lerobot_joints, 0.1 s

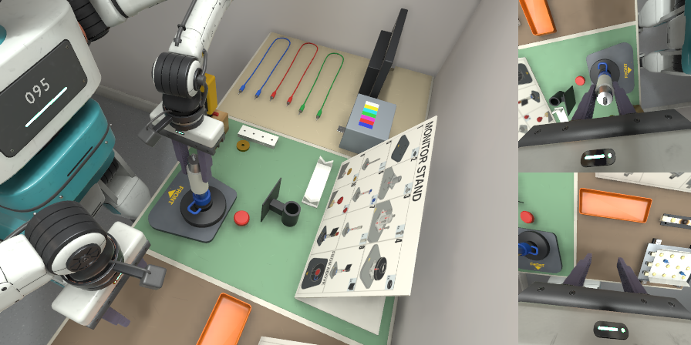R joints 118 49 -112 121 -75 81 -109, 380 -200 178, 0 0 -100, -8 -100 0, 62. L joints 111 29 -103 116 106 -80 -11, 363 80 178, 0 0 -100, -100 9 0, 39. Torso joints 362. Base. Camera 607 -271 770, -16 55 -82, 94 33 4
{"right_j1.pos": 118.2, "right_j2.pos": 49.5, "right_j3.pos": -112.4, "right_j4.pos": 121.0, "right_j5.pos": -74.9, "right_j6.pos": 80.6, "right_j7.pos": -108.9, "right_grip.pos": 48, "left_j1.pos": 111.3, "left_j2.pos": 28.9, "left_j3.pos": -102.7, "left_j4.pos": 116.3, "left_j5.pos": 106.1, "left_j6.pos": -80.0, "left_j7.pos": -11.3, "left_grip.pos": 31, "t1.pos": 361.8, "forward.pos": 0.0, "left.pos": 0.0, "turn_left.pos": 0.0}

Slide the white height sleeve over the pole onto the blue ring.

{"right_j1.pos": 118.2, "right_j2.pos": 49.5, "right_j3.pos": -112.4, "right_j4.pos": 121.0, "right_j5.pos": -74.9, "right_j6.pos": 80.6, "right_j7.pos": -108.9, "right_grip.pos": 48, "left_j1.pos": 108.8, "left_j2.pos": 28.7, "left_j3.pos": -104.4, "left_j4.pos": 117.1, "left_j5.pos": 102.6, "left_j6.pos": -78.0, "left_j7.pos": -10.2, "left_grip.pos": 23, "t1.pos": 362.0, "forward.pos": 0.0, "left.pos": 0.0, "turn_left.pos": 0.0}
